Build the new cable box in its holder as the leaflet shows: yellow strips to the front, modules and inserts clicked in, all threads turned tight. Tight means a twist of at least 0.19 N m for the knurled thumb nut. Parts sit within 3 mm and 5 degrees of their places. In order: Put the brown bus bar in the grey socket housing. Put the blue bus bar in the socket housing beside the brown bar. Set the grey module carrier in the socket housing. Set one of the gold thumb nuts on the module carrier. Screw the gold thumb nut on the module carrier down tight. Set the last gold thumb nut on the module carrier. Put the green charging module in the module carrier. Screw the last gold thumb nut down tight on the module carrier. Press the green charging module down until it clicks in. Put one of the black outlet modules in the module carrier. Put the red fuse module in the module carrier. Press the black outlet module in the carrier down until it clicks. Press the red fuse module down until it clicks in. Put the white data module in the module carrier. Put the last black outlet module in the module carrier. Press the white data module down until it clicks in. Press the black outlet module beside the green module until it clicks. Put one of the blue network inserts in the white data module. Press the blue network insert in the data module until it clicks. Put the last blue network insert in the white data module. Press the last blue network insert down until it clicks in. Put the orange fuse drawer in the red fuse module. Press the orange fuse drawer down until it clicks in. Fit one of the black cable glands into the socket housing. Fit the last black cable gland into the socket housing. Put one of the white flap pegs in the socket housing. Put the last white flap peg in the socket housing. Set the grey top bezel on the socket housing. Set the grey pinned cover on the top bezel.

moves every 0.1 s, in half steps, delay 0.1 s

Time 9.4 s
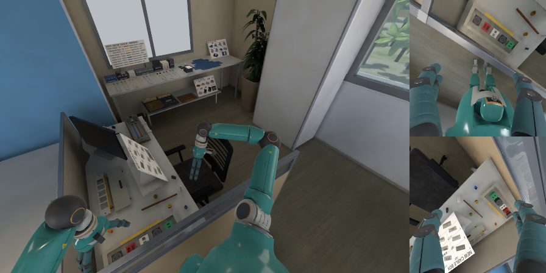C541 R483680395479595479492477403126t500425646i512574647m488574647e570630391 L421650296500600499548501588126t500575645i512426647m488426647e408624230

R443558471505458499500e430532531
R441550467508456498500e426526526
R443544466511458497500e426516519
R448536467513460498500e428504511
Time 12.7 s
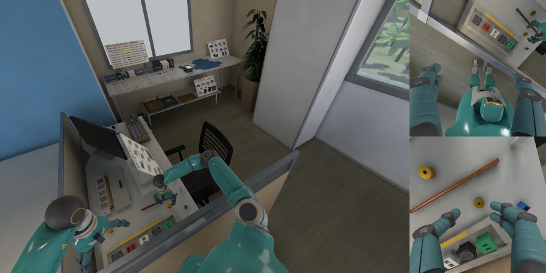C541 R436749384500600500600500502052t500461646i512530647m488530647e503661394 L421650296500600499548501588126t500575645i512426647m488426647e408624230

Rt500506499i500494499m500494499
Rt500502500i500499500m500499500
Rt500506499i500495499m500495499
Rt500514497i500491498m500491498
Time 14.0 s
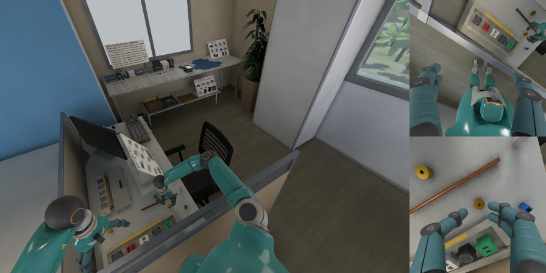C541 R436753384500600500600500502036t500473645i512526646m488526646e503662393 L421650296500600499548500588126t500575645i512426647m488426647e408624230

R501534503
R500518500
hold
hold
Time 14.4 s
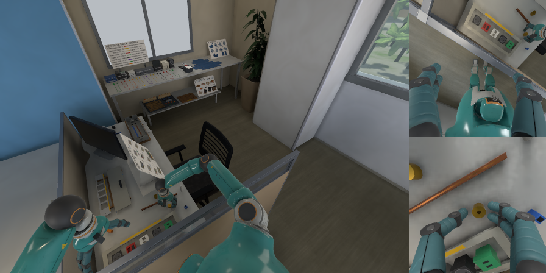C541 R436759385500600500600500503036t500473645i512526646m488526646e502666392 L421650296500600499548501588126t500575645i512426647m488426647e408624230

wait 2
Rt500504500i500496500m500496500
hold
Rt500504500
Rt500504500i500496500m500496500
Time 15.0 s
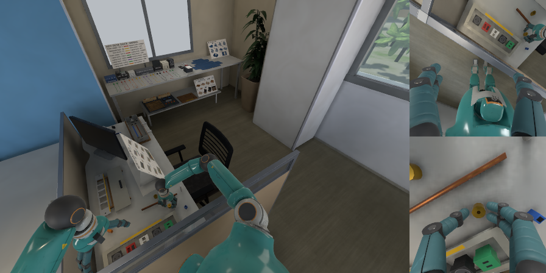C541 R436759385500600501600500503029t500477645i512523646m488523646e502666393 L421650296500600499548501588126t500575645i512426647m488426647e408624230

Rt500504500m500496500
Rt500504500i500496500
Rt500504500i500496500m500496500
Rt500504500i500496500m500496500
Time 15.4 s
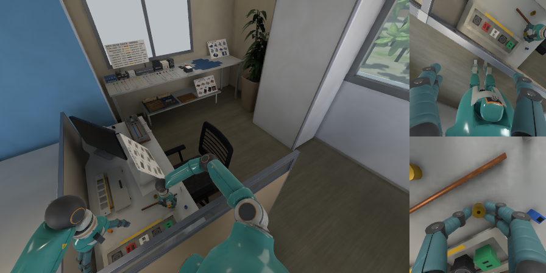C541 R436759385500600501600500503021t500481645i512519646m488519646e502666393 L421650296500600499548501588126t500575645i512426647m488426647e408624230

Rt500504500i500496500
Rt500499500i500501500m500496500
Rm500496500
Rt500504498i500497499m500499499
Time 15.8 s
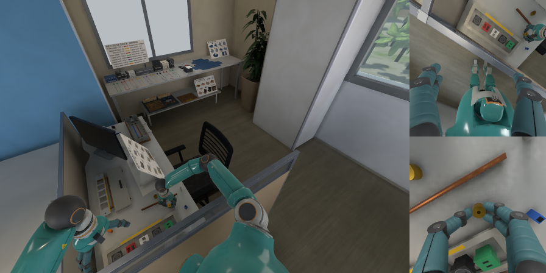C541 R436759385500600501600500503018t500482646i512518647m488516646e502666393 L421650296500600499548501588126t500575645i512426647m488426647e408624230

Rt500511496i500492498m500496498
Rm500496498
Rt500510497i500492498m500493498
Rt500510496
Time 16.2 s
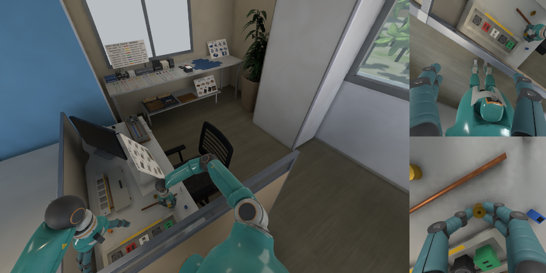C541 R436759385500600501600500503015t500484645i512517646m488516646e502666393 L421650296500600499548501588126t500575645i512426647m488426647e408624230

Ri500491497
hold
Rm500493497
R500488500 Lt500492500i500508500m500509500
R500466500 Lt500488500i500512500m500512500
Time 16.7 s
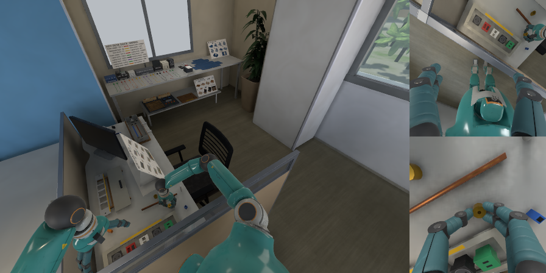C541 R436759385500600501600500503014t500485645i512517646m488515646e502666393 L421650296500600499548501588126t500575645i512426647m488426647e408624230

R500440500 Lt500489500i500511500m500511500
R503420499 Lt500491500i500511500m500511500
R519414500 Lt500493500i500511500m500511500
R541418501 Lt500494500i500511500m500511500
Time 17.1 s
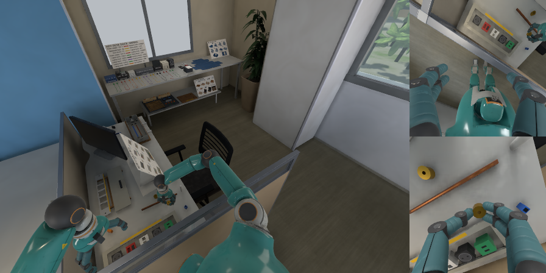C541 R437747385500600501600500503014t500485645i512517646m488515646e505659394 L421650296500600499548500588105t500562646i512440647m488440647e408624230

R557424501m500492498 Lt500494500i500511500m500511500
R566426502t500512496i500489496m500491497e569446518 Lt500494500i500511500m500511500
R572430501t500513495i500488496m500490497e573446513 Lt500493500i500511500m500511500
R572432501t500514494i500488495m500489496 Lt500492500i500511500m500511500
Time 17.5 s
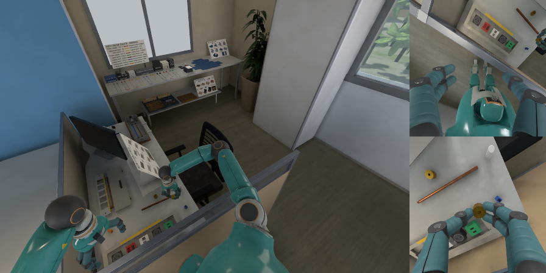C541 R448730385499600501600501503014t500485645i512517646m488515646e518648399 L421650296500600499548500588083t500554646i512454647m488454647e408624230

R574434500 Lt500491500i500512500m500512500
R572430501498502499500 Lt500491500i500512500m500512500
R572430501 Lt500491500i500512500m500512500
R572430501 Lt500490500i500513500m500513500
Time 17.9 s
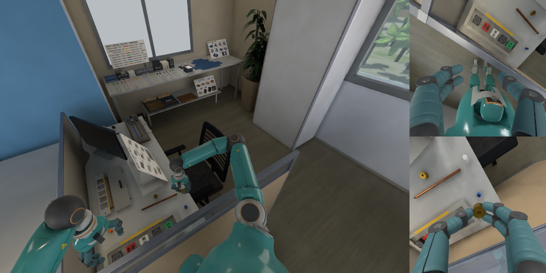C541 R465714385499600501600501502013t500485645i512516646m488515646e536638400 L421650296500600499548500588059t500544646i512467647m488468647e408624230

R573430502 Lt500489500i500511500m500508500
R572430503 Lt500488499i500506499m500506499
R572432501 Lt500487499i500504499m500504499
R572432501 Lt500493500m500501500
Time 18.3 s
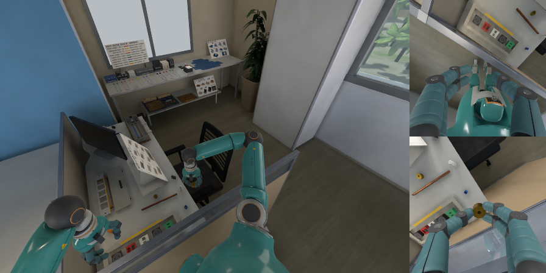C541 R481699385499600500600501502013t500485645i512516646m488515646e555632397 L421650296500600499548500588035t500531646i512480647m488479647e408624230

R571430502 Lt500494498i500507498m500507498
R571432502499500497500 Lt500497500i500501500m500501500
R562440502 Lt500494498i500502499m500503499
R548454501 Lt500487496i500507498m500508498
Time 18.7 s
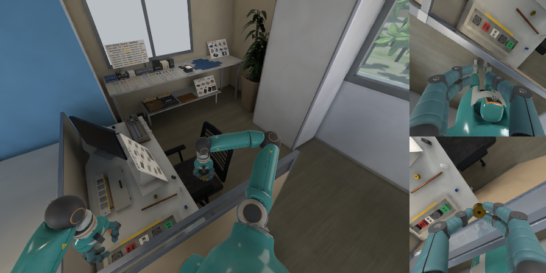C541 R497683385499600500600501503013t500485645i512516646m488515646e572630390 L421650296500600499548500588021t500522645i512485645m488484646e408624230

R531470500 Lt500500501i500499501m500499501
R512488500 Lt500496499i500503499m500504499
Lt500505503i500495502m500495502
R499500502 Lm500496501
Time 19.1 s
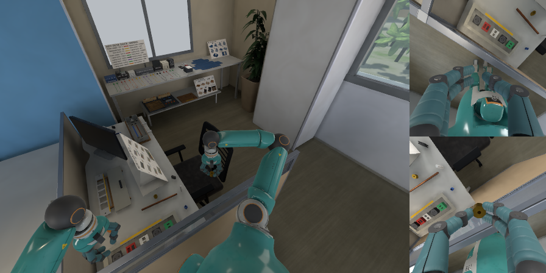C541 R504676385500600500600500503013t500485645i512516646m488515646e578630387 L421650296500600499548500588013t500517644i512486645m488486646e408624230

hold
B499498496
Li500499500 B496493483
B491485466
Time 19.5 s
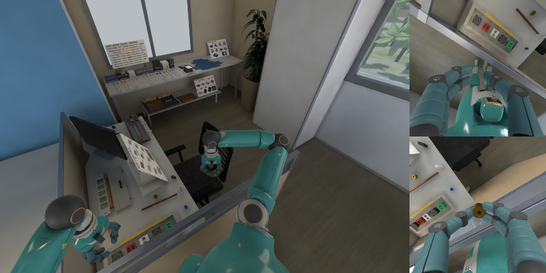C541 R505676385500600500600500502013t500485645i512516646m488515646e579629387 L421650297500600499548500588019t500519646i512483647m488482647e408624231

B487478451
B484474442
B483472437
B484474439
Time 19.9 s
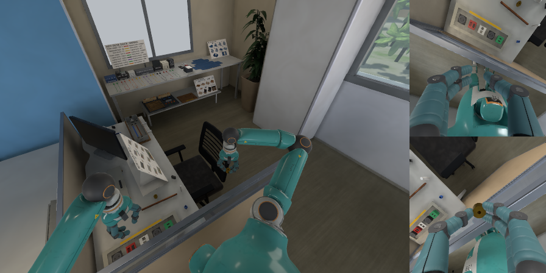C541 R531676391500600500599500489013t500485645i512516646m488515646e604629382 L436650315500600499560500580020t500519646i512482647m488482647e414624251

B487478449
B490483462
B494490478
B499497490
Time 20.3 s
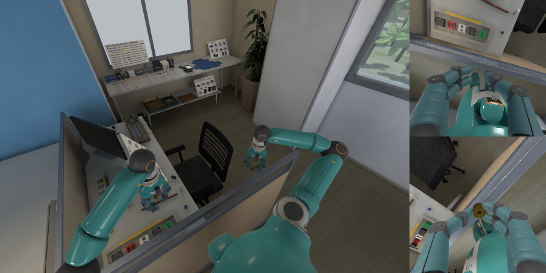C541 R562677393500600500596500473013t500485645i512516646m488515646e632629373 L456650333500600499572501570020t500519646i512482647m488482647e423624274

B501499491
B501497480
B502494467
B502491456
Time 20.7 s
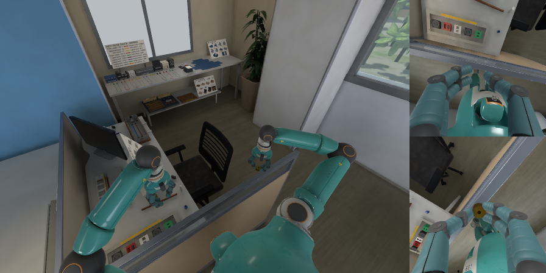C541 R567676392500600500595500469013t500485645i512516646m488515646e637630369 L458650337500600499575500566020t500519646i512482647m488482647e424624280

B502489446
B502488438
B503487432
B503486428
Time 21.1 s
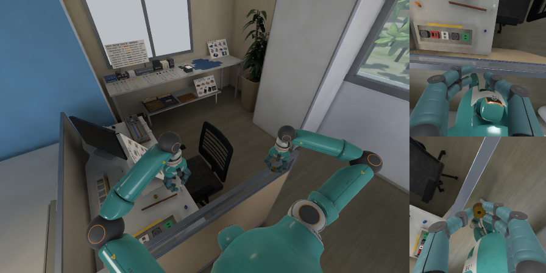C541 R589676390500600500589500454013t500485645i512516646m488515646e654630356 L473650353500600499585500553020t500519646i512482647m488482647e430624302

B503485425
B502485424
B502485425
B503486428
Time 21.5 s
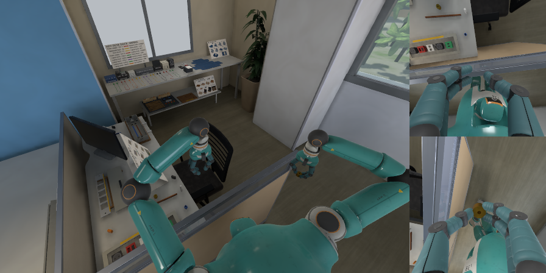C541 R618677381500600500576500435013t500485645i512516646m488515646e674630333 L497650371500600499594501533020t500519646i512482647m488482647e443624331

B503487433
B502489440
B502490447
B502492457
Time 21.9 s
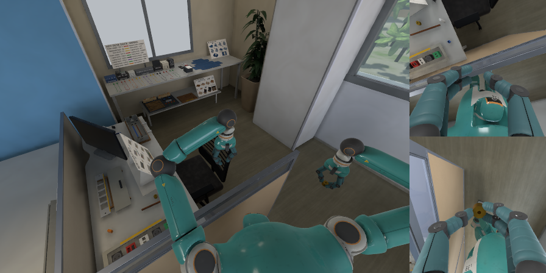C541 R642677367500600500561500420013t500485645i512516646m488515646e687630308 L522650383499600499599501513020t500519646i512482647m488482647e461624355

Rt500513495i500488495m500489495 B501494469
B501496480
hold
hold
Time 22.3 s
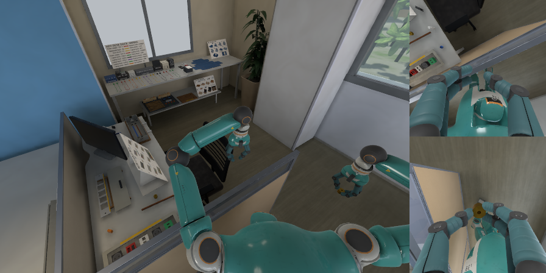C541 R653677358500600500552500415013t500485645i512516646m488514646e691630295 L535650386499600499600501502020t500519646i512482647m488482647e471624365

hold
Rt500512495i500490496m500492497
Rt500509497i500492498m500494498
hold
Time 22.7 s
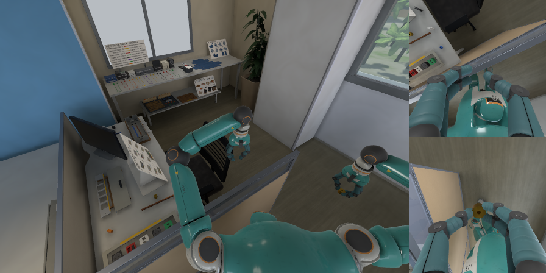C541 R653676358500600500552500415014t500484645i512516646m488514645e691629295 L535650386500600499600500502020t500519646i512482647m488482647e471624365

Ri500492497
hold
hold
Le498492496
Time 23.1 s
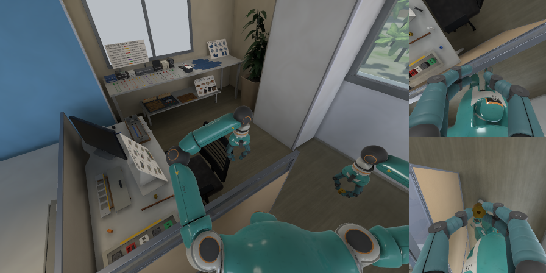C541 R653676358500600500552500415014t500484645i512516646m488515646e691629295 L535650386500600499600500502020t500519646i512482647m488482647e471624365

Le494478487
Le492466482
Le492464479
Le493466480
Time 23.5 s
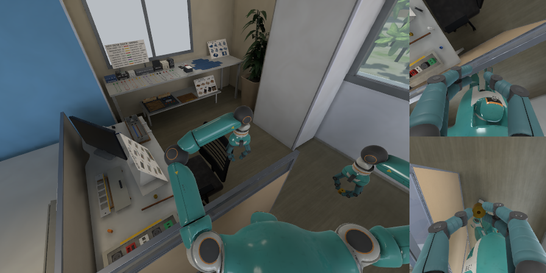C541 R653676358500600500552500415014t500484645i512516646m488515646e691629295 L535650386499600500600501502020t500519646i512482647m488482647e470619362

hold
Le500488493
hold
L500498500
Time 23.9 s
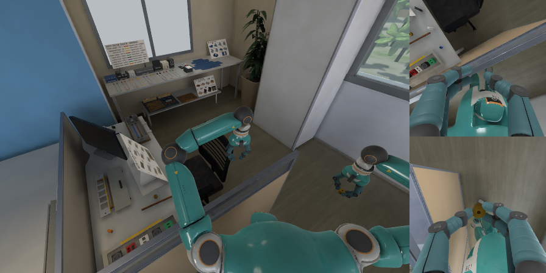C541 R653676358500600500552500415014t500484645i512516646m488515646e691629295 L535650386499600499600501502020t500519646i512482647m488482647e469614359

hold
hold
L478518501500506500500e477498488
L454538503502514501500e454504480
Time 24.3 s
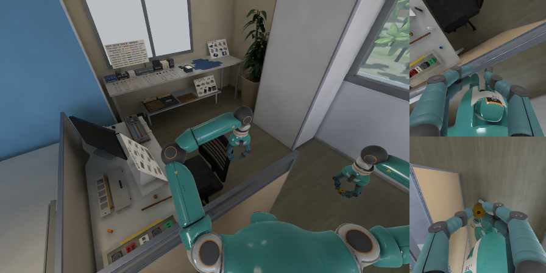C541 R653676358500600500552500415014t500484645i512516646m488515646e691629295 L534651386500600499600500501020t500519646i512482647m488482647e469614359

L435556503502520501500
L423564505502524501500
L417572506500524500500
L417570506500524500500
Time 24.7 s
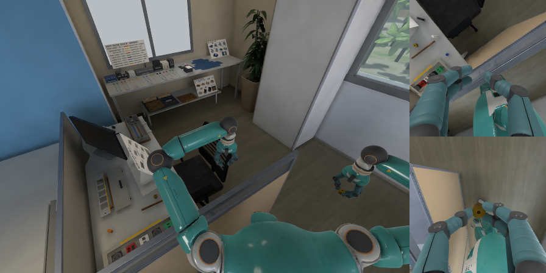C541 R653677358500600500552500415014t500484645i512516646m488515646e691629295 L519664387499600500599501486020t500519646i512482647m488482647e456619355

L415570505502524501500
L415568505501524503500
L417568506501524503500e447526457
L417570506502526501500e449526453
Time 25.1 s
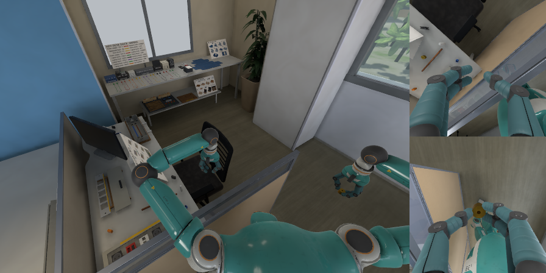C541 R653676358500600500552500415014t500484645i512516646m488515646e691629295 L501679389499600501595501468020t500519646i512482647m488482647e442629348

L415570505502526501500e452536455
L414568504501524503500e458536457
L415568505501524503500
L415570505501524503500
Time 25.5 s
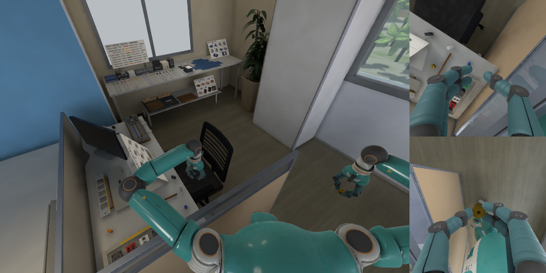C541 R653676358500600500552500415014t500484645i512516646m488515646e691629295 L482694390498600502587502450020t500519646i512482647m488482647e431635338

L417570506502524501500
L417568506502526501500
L415568505501524503500
L415568505501524503500
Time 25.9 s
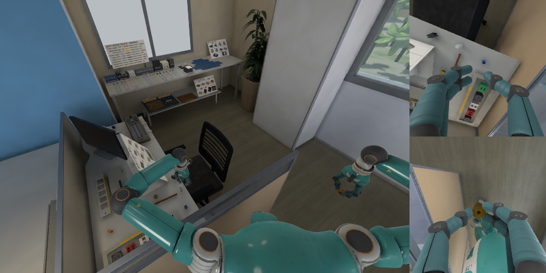C541 R653676358500600500552500415014t500484645i512516646m488515646e691629295 L464710392499600503576503435020t500519646i512482647m488482647e425641329

L415570505501526503500
L416570504501526503500
L418568505502524501500
L417568506502524501500e496516495
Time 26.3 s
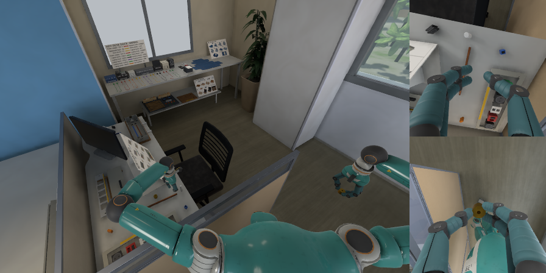C541 R653676358500600500552500415014t500484645i512516646m488515646e691629295 L445726393498600503562504421020t500519646i512482647m488482647e422645324

L418568505501524503500
L423570505501522503500
L445572502502516501500
L468570502502512501500
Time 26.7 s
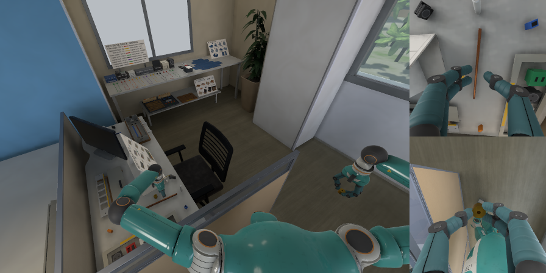C541 R653676358500600500552500415014t500484645i512516646m488515646e691629295 L428741395498600504548505412020t500519646i512482647m488482647e421650325

L486556501
L497540501
L500520500
L500506500
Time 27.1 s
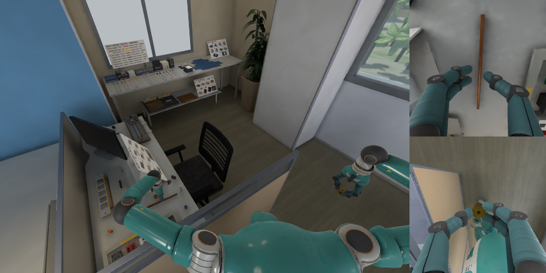C541 R653676358500600500552500415014t500484645i512516646m488515646e691629295 L425752395498600505544505411020t500519646i512482647m488482647e422657327

hold
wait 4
L500522496500498500500
Rt500510496m500494498 L500542493499496502500
L501544494
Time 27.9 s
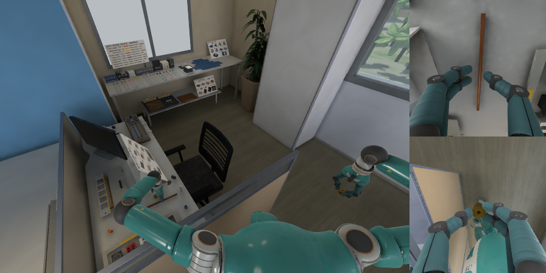C541 R653676358500600500552500415014t500484645i512516646m488515646e691629295 L425754395498600505545505411020t500519646i512482647m488482647e422658328

L501532498
L500518500
hold
L500510500
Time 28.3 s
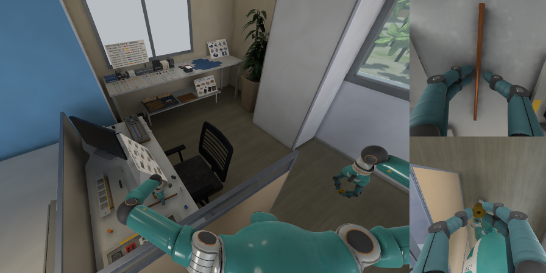C541 R653676358500600500552500415014t500484645i512516646m488515646e691629295 L425760394497600504546505411020t500519645i512482647m488482647e423662329

hold
hold
L499514502
L497516501
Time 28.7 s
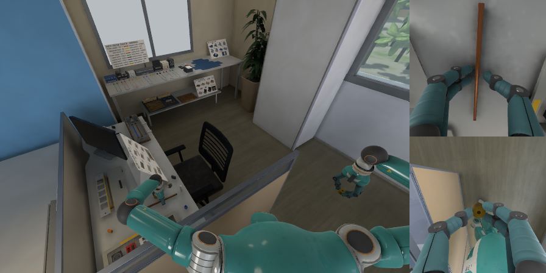C541 R653677358500600500552500415014t500484645i512516646m488515646e691629295 L425761394497600504546505411019t500518645i512482647m488482647e423662329

L497518501
hold
Lt500502502
hold
Lt500499501i500504500m500504500
Lt500497501i500505500m500505500
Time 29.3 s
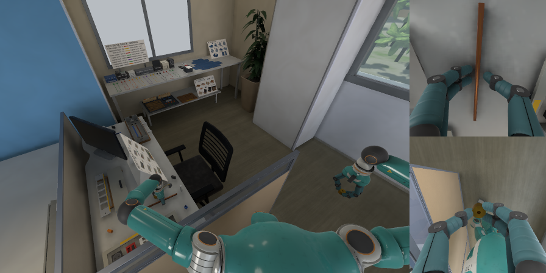C541 R653677358500600500552500415014t500484645i512516646m488515646e691629295 L425761394498600504546504411019t500519645i512482647m488482647e423662329

Li500505500m500505500
Lt500497501i500505500m500505500
Lt500497501i500505500m500505500
Lt500496501i500505500m500505500
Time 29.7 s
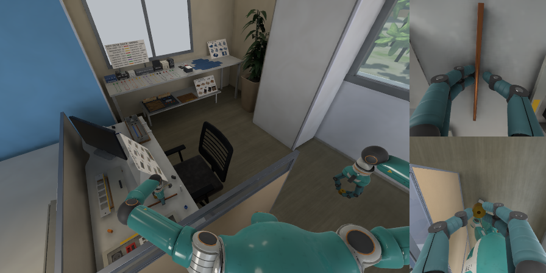C541 R653677358500600500552500415014t500484645i512516646m488515646e691629295 L425761394498600504546504411013t500517645i512487647m488487647e423662329

Li500505500m500505500
Lt500496500i500505500m500505500
Lt500495500i500504500m500505500
Lt500496499i500503499m500503499
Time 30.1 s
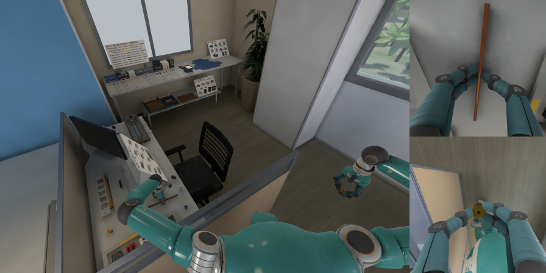C541 R653677358500600500552500415014t500484645i512516646m488515646e691629295 L425761394498600503546504411006t500516645i512493647m488492647e423662329

Lt500492497i500505497m500505497
Lt500489496i500507496m500508496
Lm500507496
hold
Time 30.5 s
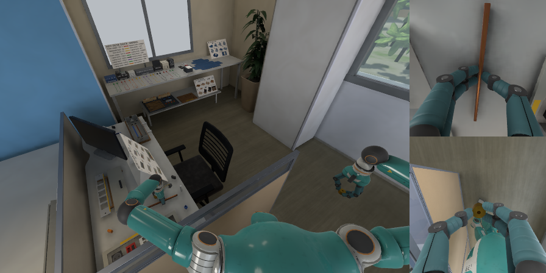C541 R653677358500600500552500415014t500484645i512516646m488515646e691629295 L425761394498600504546504411003t500514644i512494646m488494647e423662329

Li500507497
hold
hold
L497492501
L499466502
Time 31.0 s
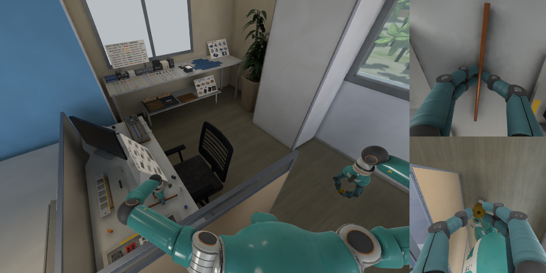C541 R653677358500600500552500415014t500484645i512516646m488515646e691629295 L425761394498600504546504411003t500514645i512494646m488494646e423662329

L500432504502498501500
L504412500
L528414500498498499500
L552426503497496498500e500460496
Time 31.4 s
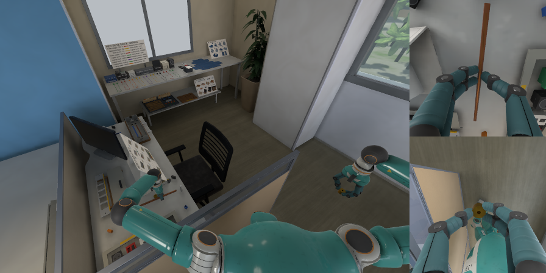C541 R653676358500600500552500415014t500484645i512516646m488515646e691629295 L426745394497600505547505412003t500514645i512494646m488493646e421655326

L574442505495494497500
L590454505495492497500
L594458507495490497500
L595462508493490496500
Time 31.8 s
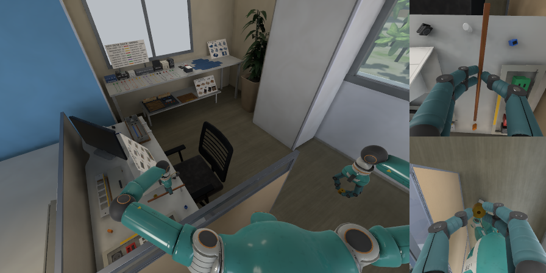C541 R653676358500600500552500415014t500484645i512516646m488515646e691630295 L443733395499600502551502414003t500514645i512494646m488493646e422649327

L595462508496492495500
L597462509496492495500
L595460508495492497500e526492543
L591462508495492497500e529492545
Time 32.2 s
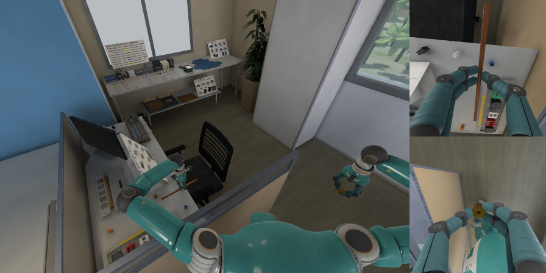C541 R653676358500600500552500415014t500484645i512516646m488515646e691630295 L464724396501600498557498418003t500514645i512494646m488493646e426648334

L576468506495492497500e525494536
L554480504
L527490502499498497500
hold
